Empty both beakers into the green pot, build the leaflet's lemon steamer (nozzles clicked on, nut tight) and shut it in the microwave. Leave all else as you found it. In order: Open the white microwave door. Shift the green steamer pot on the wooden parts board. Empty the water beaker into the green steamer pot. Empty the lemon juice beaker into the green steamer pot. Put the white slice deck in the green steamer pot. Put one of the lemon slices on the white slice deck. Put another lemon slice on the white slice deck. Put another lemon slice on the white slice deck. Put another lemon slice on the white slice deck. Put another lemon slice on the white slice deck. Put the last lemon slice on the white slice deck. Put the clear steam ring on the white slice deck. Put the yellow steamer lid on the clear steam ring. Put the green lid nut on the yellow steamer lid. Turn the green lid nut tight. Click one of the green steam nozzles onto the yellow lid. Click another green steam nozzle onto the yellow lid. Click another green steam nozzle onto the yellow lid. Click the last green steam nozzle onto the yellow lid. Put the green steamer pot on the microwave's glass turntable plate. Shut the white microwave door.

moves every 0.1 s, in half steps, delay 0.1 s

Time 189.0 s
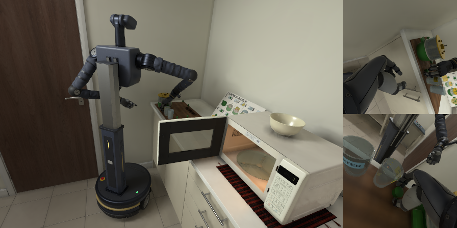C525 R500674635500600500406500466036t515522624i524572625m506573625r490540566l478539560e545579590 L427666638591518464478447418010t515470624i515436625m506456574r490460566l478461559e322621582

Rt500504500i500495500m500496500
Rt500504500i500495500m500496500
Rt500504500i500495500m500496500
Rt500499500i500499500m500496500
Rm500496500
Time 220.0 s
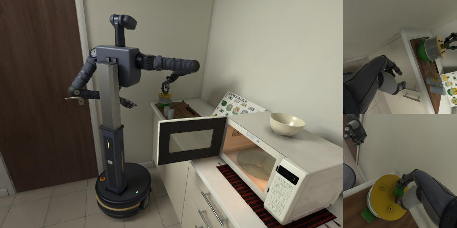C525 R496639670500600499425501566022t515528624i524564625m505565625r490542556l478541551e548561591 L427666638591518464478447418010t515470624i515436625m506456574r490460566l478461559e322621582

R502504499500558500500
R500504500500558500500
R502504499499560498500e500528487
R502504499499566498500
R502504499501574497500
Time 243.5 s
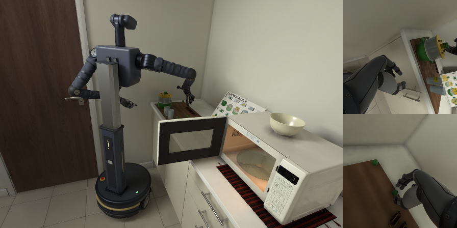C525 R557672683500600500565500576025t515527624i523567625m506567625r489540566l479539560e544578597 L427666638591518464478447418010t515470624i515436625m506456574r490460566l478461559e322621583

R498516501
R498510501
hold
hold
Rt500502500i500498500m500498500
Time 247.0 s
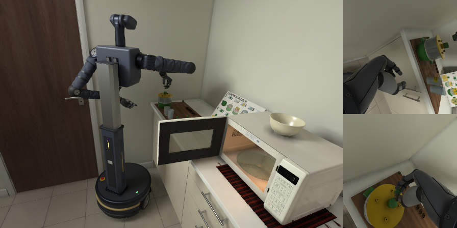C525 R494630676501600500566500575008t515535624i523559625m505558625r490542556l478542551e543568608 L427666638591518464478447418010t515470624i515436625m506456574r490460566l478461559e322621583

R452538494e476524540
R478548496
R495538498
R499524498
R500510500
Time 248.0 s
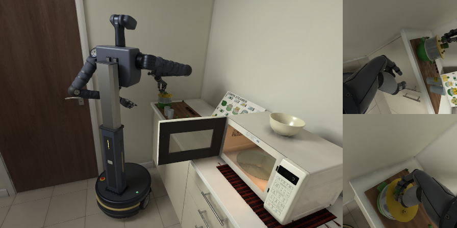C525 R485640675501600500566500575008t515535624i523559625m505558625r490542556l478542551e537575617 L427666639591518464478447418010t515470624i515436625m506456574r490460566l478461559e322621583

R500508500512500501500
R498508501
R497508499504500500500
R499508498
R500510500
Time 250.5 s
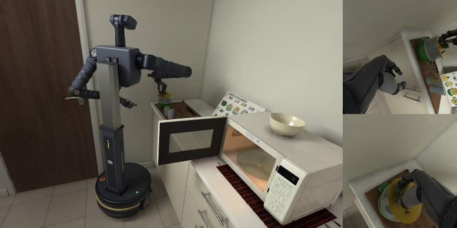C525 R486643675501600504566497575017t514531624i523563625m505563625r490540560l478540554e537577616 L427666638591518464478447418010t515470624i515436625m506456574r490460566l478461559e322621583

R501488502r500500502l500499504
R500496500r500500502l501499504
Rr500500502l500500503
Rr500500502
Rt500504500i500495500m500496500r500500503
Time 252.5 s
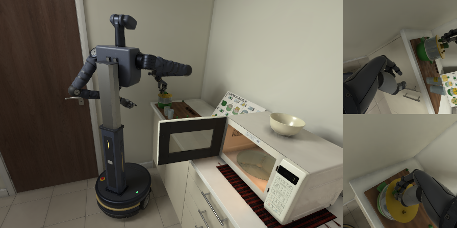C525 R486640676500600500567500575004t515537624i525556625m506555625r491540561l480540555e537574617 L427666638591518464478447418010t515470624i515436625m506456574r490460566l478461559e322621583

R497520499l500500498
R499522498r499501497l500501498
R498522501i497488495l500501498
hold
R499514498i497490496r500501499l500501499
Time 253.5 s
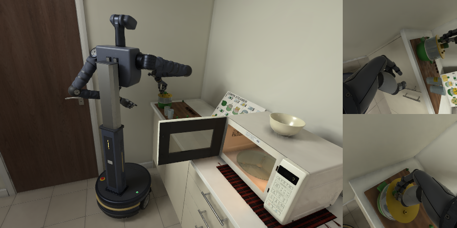C525 R486641676500600500567500575003t515537624i524556625m507555625r490543556l478542551e537575617 L427666638591518464478447418010t515470624i515436625m506456574r490460566l478461559e322621583

hold
Rt502515495i498491497m499492496
Rt501507498i499496499m500497499
Rt500499500i500501500m500501500
Rt500498500i500502500m500502500
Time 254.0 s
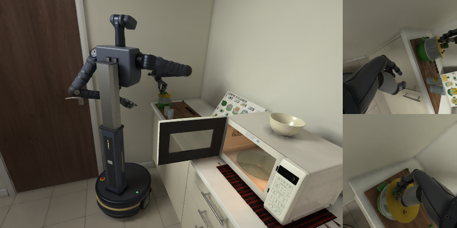C525 R486641676500600500567500575004t515536624i525556626m506555625r490543556l478542551e537575617 L427666638591518464478447418010t515470624i515436625m506456574r490460566l478461559e322621583

Rt500497500i500503500m500504500
Rt500496500i500504500m500505500
Rt501491500i500510499m500511500r500498504l500498502
Rt501492500i500510499r500499504l501497503
Rt500496500i499506500m500505500r500498507l500498505
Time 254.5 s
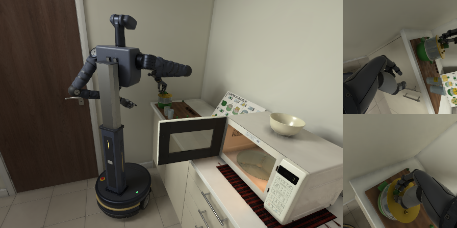C525 R486642676500600499566501575020t515529624i525563625m506564625r490542558l478541552e537576617 L427666639591518464478447418010t515470624i515436625m506456574r490460566l478461559e322621583

hold
Ri499499500r500500504l500500502
R500492500r500500502l501500502
R502480499i500499500r500500502
R506462503
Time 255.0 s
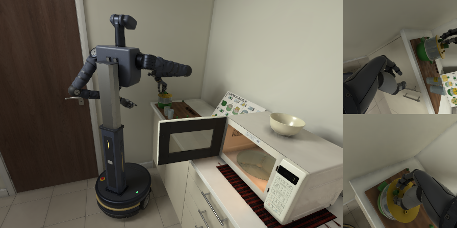C525 R486641676500600499566501575025t515527624i524567625m506567625r490541564l479539557e537575617 L427666639591518464478447418010t515470624i515436625m506456574r490460566l478461559e322621583

R514448509r500500502l500500502e509468495
R536454521e513464486
R561470538e518470474
R581486550e516480471
R591496556e514486472
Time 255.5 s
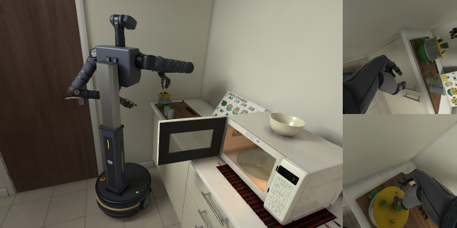C525 R495631682500600499566501575025t515527624i524566625m506567625r490541566l479539559e540568613 L427666638591518464478447418010t515470624i515436625m506456574r490460566l478461559e322621583

R594502557e511488478
R588508555502498499500
R582524552
R574546545
R565568540
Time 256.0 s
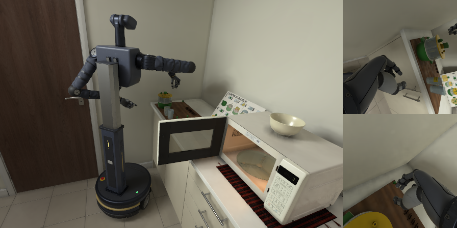C525 R520634696500600499566501575025t515527624i524566625m506567625r490541566l479539559e543566609 L427666638591518464478447418010t515470624i515436625m506456574r490460566l478461559e322621583

R561580538
R560586536e483534523
R557586535502498499500e479532529
R555584534
R552582534
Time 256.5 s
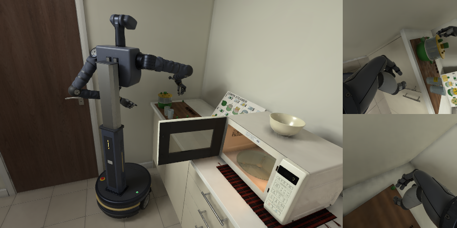C525 R538658707500600499565501576025t515527624i524566625m506567625r490541566l479539559e537577616 L427666638591518464478447418010t515470624i515436625m506456574r490460566l478461559e322621583

R541566526
R527546517
R514524509
R504508503
R498500501
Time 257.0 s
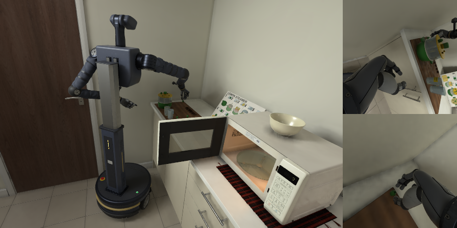C525 R545668711500600500565500576025t515527624i524566625m506567625r490541566l479539559e532583621 L427666639591518464478447418010t515470624i515436625m506456574r490460566l478461559e322621583

hold
hold
hold
hold
R497502499
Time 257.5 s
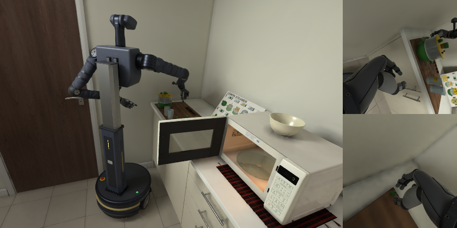C525 R545668711500600500565500576025t515527624i524566625m506567625r490541566l479539559e532583621 L427666639591518464478447418010t515470624i515436625m506456574r490460566l478461559e322621583

hold
hold
hold
R500502500
R500506500
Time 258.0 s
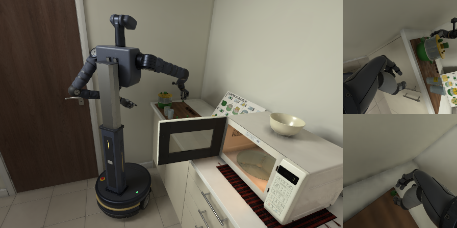C525 R545669711500600500565500576025t515527624i524566625m506567625r490541566l479539559e532583621 L427666639591518464478447418010t515470624i515436625m506456574r490460566l478461559e322621583

R500512500
R501518502
R501520502
R500518500
R500514500500498500500
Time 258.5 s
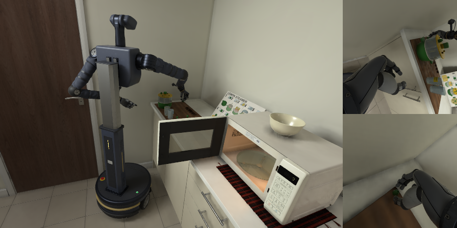C525 R545673712500600500565500576025t515527624i524566625m506567625r490541566l479539559e530586622 L427666639591518464478447418010t515470624i515436625m506456574r490460566l478461559e322621583

R498510501
hold
hold
hold
hold
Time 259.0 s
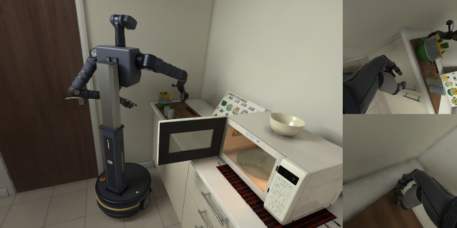C525 R545675712500600500564500577025t515527624i524566625m506567625r490541566l479539559e530587622 L427666638591518464478447418010t515470624i515436625m506456574r490460566l478461559e322621583

hold
R502498499
hold
R502498499
hold
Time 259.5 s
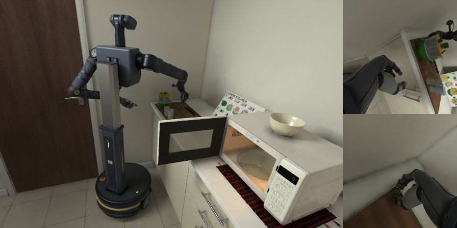C525 R545674712500600500564500576025t515527624i524566625m506567625r490541566l479539559e530586622 L427666638591518464478447418010t515470624i515436625m506456574r490460566l478461559e322621583

hold
Rt500503500i500496500m500496500
Rt500509500i500495500m500495500
Ri500495500m500495500
Rt500503500i500495500m500495500
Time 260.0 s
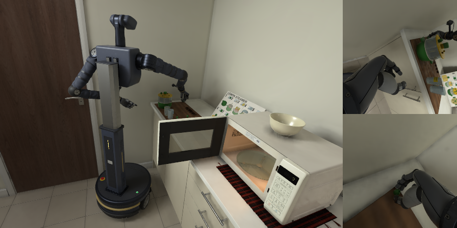C525 R545674712500600500564500576016t515532624i524563625m506563625r490541566l479539559e530586622 L427666639591518464478447418010t515470624i515436625m506456574r490460566l478461559e322621583

Rt500498500i500499500m500495500
Rt501504499i499497499m500498499r500500499
Rt502511497i499496498m500498498r500500497l500500498
Rt502515496i499494498m500498498l501500497
R500498500t502513496m500497498r500500497
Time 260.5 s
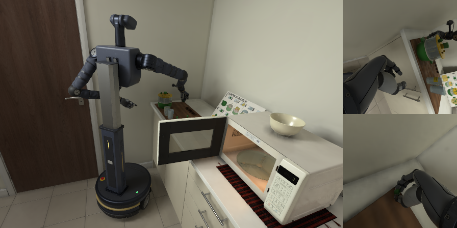C525 R545674712500600500564500576011t515535624i524561625m506560624r490541564l479539558e530586622 L427666638591518464478447418010t515470624i515436625m506456574r490460566l478461559e322621583

R500490500t501512496i499492497m499495498r500500497l501501497
R497478499500502500500e509482495
R486456491501504502500i498492498r500500497l500500498e521468489
R475436484500508500500m500496499r500500497l500500498
R464424471500514500500t502512496i498492498l500500498
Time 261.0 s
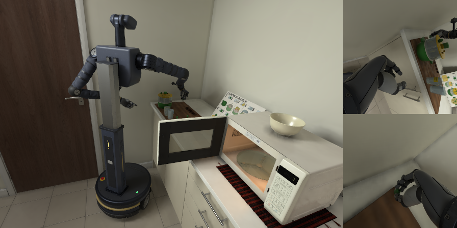C525 R543667710500600500566500575009t514536623i524561625m506559624r490541561l479540554e532583621 L427666639591518464478447418010t515470624i515436625m506456574r490460566l478461559e322621583

R453416464498518501500t502514495i498490497m500495498r500501497l500501498
R448414462498518501500t503516494i498489496m500493497
R445414461498518501500t503517494l500501499e519460481
R444422459498520501500r499501498l500501499
R441434457498522501500
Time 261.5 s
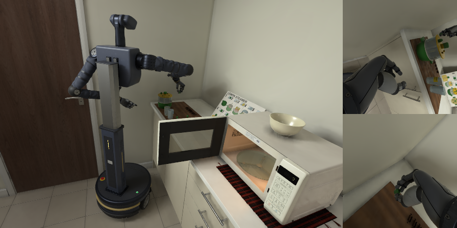C525 R530645701500600501578500563009t514536623i524560625m506559624r491542557l479541552e539573613 L427666638591518464478447418010t515470624i515436625m506456574r490460566l478461559e322621583

R430458449498526501500
R423478444498528501500
R417492442498528501500e487508523
R419500441498528501500e482510530
R433508450497524499500
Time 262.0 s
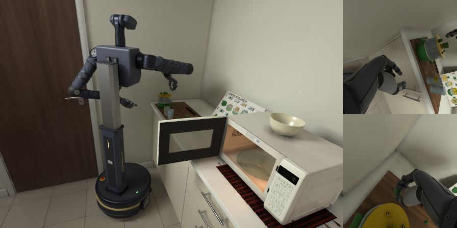C525 R508637685500600501592500540009t514536623i524560625m506559624r490542556l478541551e539571616 L427666638591518464478447418010t515470624i515436625m506456574r490460566l478461559e322621583

R450514465497518499500
R472514481498510501500
R489514492498504501500t502514495i499491497m500495498r500501500
Rt502511497i499492498m500496499
hold
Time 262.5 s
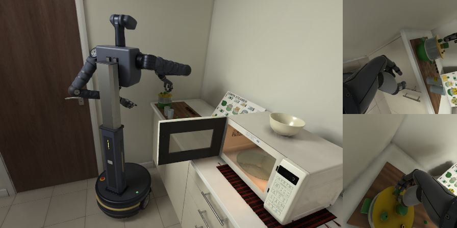C525 R501640680500600500595500532009t514536623i524560625m506559625r490543556l478541551e536575619 L427666638591518464478447418010t515470624i515436625m506456574r490460566l478461559e322621583

Ri498492497
hold
R500500500
R499504498505500504500
R498508496506500508500
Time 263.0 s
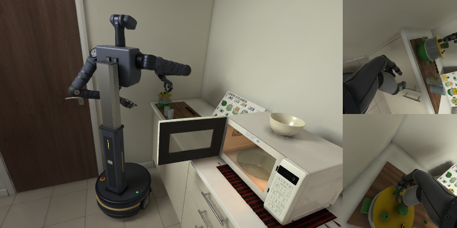C525 R501640680499600500595500532009t514535624i524560625m506559625r490543556l478541551e536575619 L427666639591518464478447418010t515470624i515436625m506456574r490460566l478461559e322621583

R500508496506500506500t503513495
R501508497
R500508500
R498510501t503513496i498491497m500496498
R500512500t502513496
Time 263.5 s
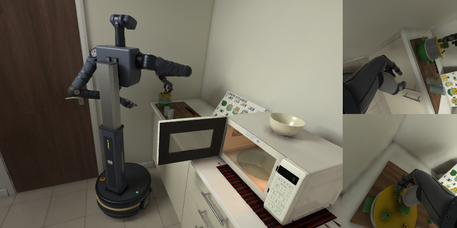C525 R501642680496600504595503532009t514536623i524560625m506559625r490543556l478541551e537576617 L427666638591518464478447418010t515470624i515436625m506456574r490460566l478461559e322621583

R500514500t502515495i498490497m500495497
R500514500t503516494i498489496m500494497
R500514500
R500508500t503516494m500494498
R500502500
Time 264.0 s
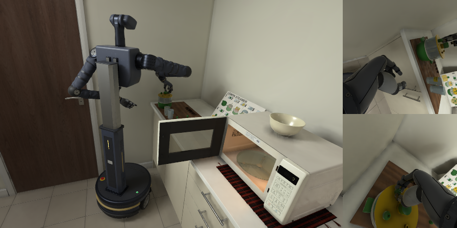C525 R501643680496600504595502532008t514536623i524560625m506559624r490543556l478541551e537577617 L427666638591518464478447418010t515470624i515436625m506456574r490460566l478461559e322621583

hold
hold
hold
hold
hold
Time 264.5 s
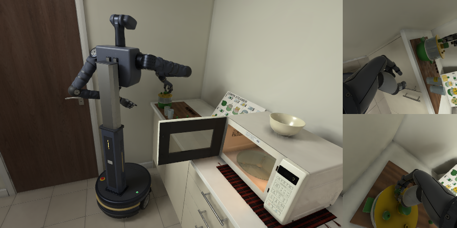C525 R501643680496600504595503532008t514536623i524560625m506559624r490543556l478541551e537577617 L427666638591518464478447418010t515470624i515436625m506456574r490460566l478461559e322621583

hold
Rt502510497i499494498m500496499
Rt500502500i500499500m500499500
Rt500499500i500501500m500501500
Rt500498500i500502500m500503500
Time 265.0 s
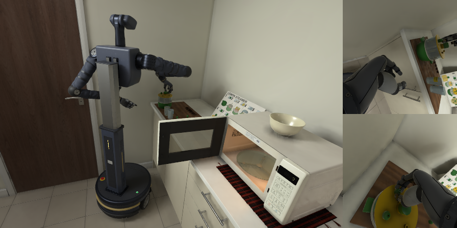C525 R501643680496600504595503532010t514535624i524561625m506559625r490543556l478541551e537577617 L427666638591518464478447418010t515470624i515436625m506456574r490460566l478461559e322621583

Rt500498500i500502500
hold
hold
hold
R500494500499500498500
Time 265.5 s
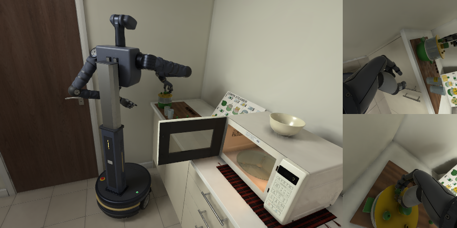C525 R501643680496600504595503532014t514533624i524563625m506562625r490543556l478541551e537577617 L427666639591518464478447418010t515470624i515436625m506456574r490460566l478461559e322621583

R503484501494500494500t501498500m500501500r500499502l500500502
R505478504492500493500l500500503
Rm500501500
R500496500499500498500t500499500i499501500m500501500r500500502
Rl501498503
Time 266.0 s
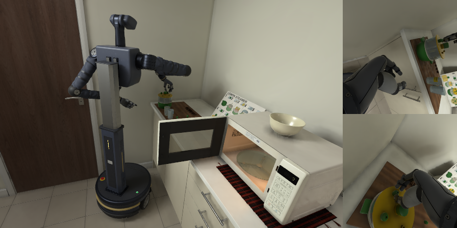C525 R502640680500600500595500532017t515531624i524563625m506563625r490542559l478541554e536576619 L427666639591518464478447418010t515470624i515436625m506456574r490460566l478461559e322621583

Rt500499500r500497504l501498504
Rt500503501i500495500m500496501r500498507l501498505
Ri500495500
Ri500495500m500496500
Rt500505500i500495500m500494500
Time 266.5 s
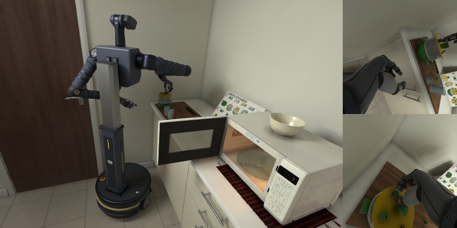C525 R502640680500600500595500532011t515533625i523559625m506560626r490540566l479539559e536576619 L427666639591518464478447418010t515470624i515436625m506456574r490460566l478461559e322621583

Rt500506500i500495500m500494500
Rt500501500i500495500
Ri500499500m500494500
Rt501509497i499496498m500497498r500500499
R500504500t501511496r500501498l500501498
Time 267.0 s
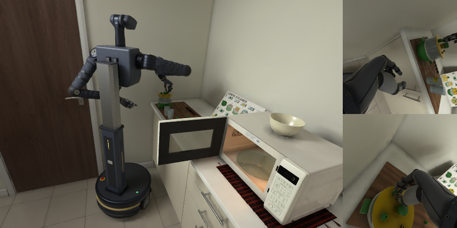C525 R502640680500600500595500532006t515534625i524555626m506554627r490540566l479539560e536576619 L427666638591518464478447418010t515470624i515436625m506456574r490460566l478461559e322621583

R500506500t501514496i499495498m500497497r500500497l500500497
R500510500t501512497m500495498r500500497
R501516502m500494497r500500497l501500498
R500520500t501510497i499494498r500500497l501501498e497502504
R500522500r500501498
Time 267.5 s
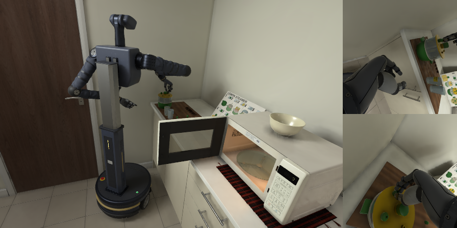C525 R502641680500600500595500532004t514537625i524555625m507556626r490540562l479540556e536576619 L427666638591518464478447418010t515470624i515436625m506456574r490460566l478461559e322621583

R501520502m499493497
Rt502512497r500501499l500500499
R502514499t503514496
R502508499
R502504499
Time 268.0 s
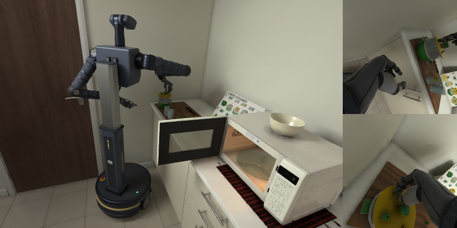C525 R502641680500600501595500532004t514536625i524554625m506555626r490541560l479540554e536576619 L427666638591518464478447418010t515470624i515436625m506456574r490460566l478461559e322621583

R503504501
hold
hold
Rt503511497r500501499
Rt501504499i499498500m500497499r500500499
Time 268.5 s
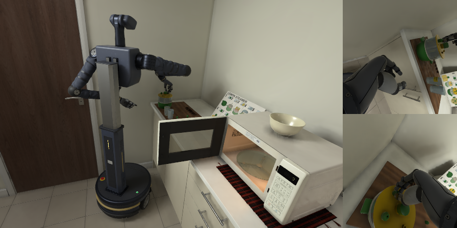C525 R502641680500600500595500532003t514536625i524555625m506555626r490541560l479540554e536576619 L427666638591518464478447418010t515470624i515436625m506456574r490460566l478461559e322621583

Rt500499500i500501500m500501500r500499500
Rt500498500i500502500m500502500r500500501
Rt500497500i500503500m500504500
Rt500496500i500505500m500505500
Rt501491500i501511500m500510500r500500502l500500502
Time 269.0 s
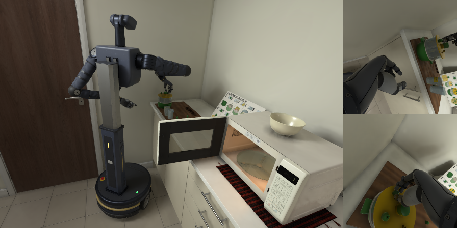C525 R502642680500600500595500532009t513533625i524557625m506558626r490541560l479540554e536576619 L427666638591518464478447418010t515470624i515436625m506456574r490460566l478461559e322621583

Rt502491499i500509500l500499504
Rt501495499
Rt501500500i499501500r499500502
R499498498t500502500l500500502
R500490500r500500502
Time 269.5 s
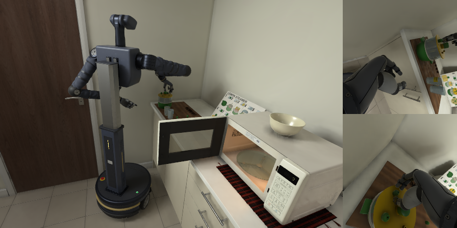C525 R502642680500600500595500532026t515526624i524566625m506567626r490541563l478539558e536576619 L427666638591518464478447418010t515470624i515436625m506456574r490460566l478461559e322621583

R500480500r500500502
R504464495
R510448488500498500500r500499501
R525452466500496500500r500499501
R542470443500494500500e539470432
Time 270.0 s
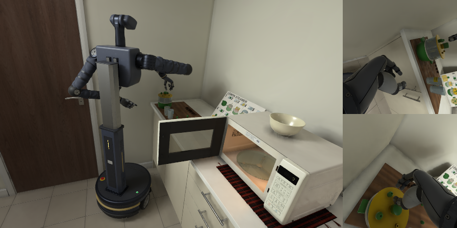C525 R504632677500600500594500533025t515527624i524566625m506567626r490540566l478539560e539571614 L427666639591518464478447418010t515470624i515436625m506456574r490460566l478461559e322621583

R556486427500490500500
R563496419500490500500
R564500416500490500500
R564500416498490501500
R562508417498490501500
